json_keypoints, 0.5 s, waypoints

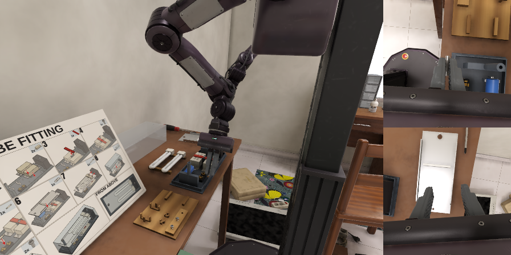R 332 -292 152, 41 12 -90, 26 -97 0, 44. L 209 134 73, 0 50 -87, 100 0 0, 5. Base. Camera 22 723 454, 37 -86 -35, -91 -40 2
{"right": {"points": [282.3, -306.3, 260.7, 323.9, -261.7, 152.5, 340.3, -323.1, 152.2]}, "left": {"points": [208.2, 74.6, 177.4, 221.1, 134.1, 73.3, 196.0, 134.1, 73.2]}, "base": [0.0, 0.0, 0.000]}

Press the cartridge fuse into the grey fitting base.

{"right": {"points": [286.9, -295.4, 262.8, 328.1, -251.7, 154.1, 344.6, -313.2, 154.3]}, "left": {"points": [212.5, 84.8, 175.8, 225.1, 143.3, 71.0, 199.7, 143.3, 71.0]}, "base": [-1.0, -2.9, 0.001]}
